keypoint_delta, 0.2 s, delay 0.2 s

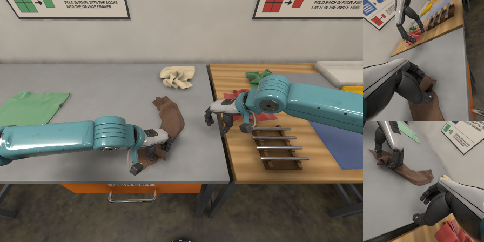R 124 424 347, 0 100 0, -70 0 71, 40, tips 15 19 124, 21 74 125, 4 74 125. L -75 475 271, 0 100 0, -71 0 -71, 39, tips 15 -20 124, 21 -74 125, 4 -73 125. Base. Head 0 49. Camera 1317, 0 75 66, 100 0 0

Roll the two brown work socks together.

R500500500503501497497501503t500501500i500500500m500500500 L500500500509500509491500491t500493500i500507500m500508500 B500500500
